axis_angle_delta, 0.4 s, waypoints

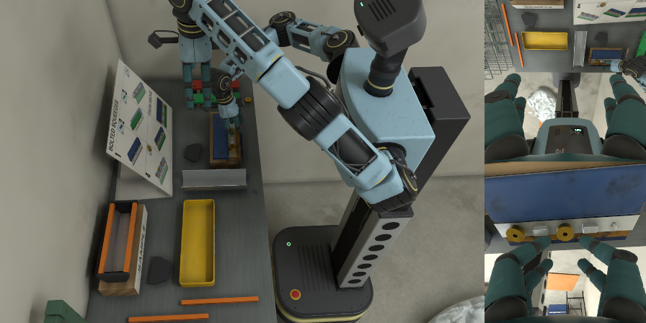R 383 -268 90, -26 1 -97, -5 -100 0, 36, tips 19 -26 131, 19 26 131, -19 26 131, -19 -26 131. L 475 17 544, 0 0 -100, 0 -100 0, 112, tips 19 66 131, 19 -66 131, -19 -66 131, -19 66 131. Base. Camera 417 683 1125, -4 -60 -80, -100 5 1

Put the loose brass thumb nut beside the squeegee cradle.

right position: 0.8 1.4 -0.1; rotation: 0.00 -0.01 -1.00 58.1; index: 0.0 0.0 0.0
left position: -0.1 0.0 -0.1; rotation: -0.29 -0.95 0.11 0.1
base: 0.0 0.0 0.0
